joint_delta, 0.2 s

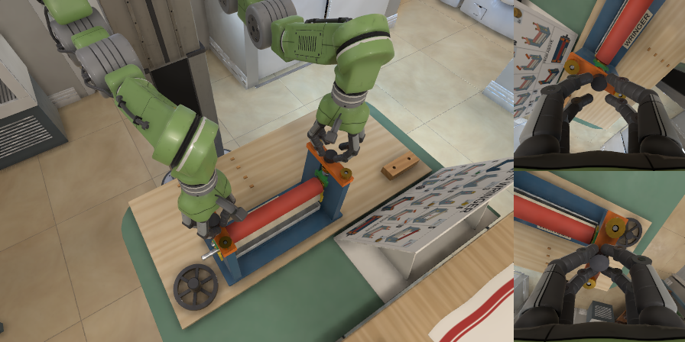R joints -7 9 77 22 127 138 -159, 577 -136 231, 0 0 -100, 41 -91 0, 2, tips 19 -8 146, 18 10 147, -18 8 146, -18 -8 146. L joints -4 12 65 41 105 165 141, 574 162 259, 0 0 -100, -85 -53 0, 18, tips 18 17 147, 18 -17 147, -18 -17 147, -18 17 147. Torso joints 839. Base. Camera 851 -181 800, -48 26 -83, 51 86 -3

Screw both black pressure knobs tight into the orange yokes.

R500499497502502497502499t500499500i500498500m500501500r500501499 L500490481523533461536500t500500500i500500500m500500500r500500500 T501 B500500500
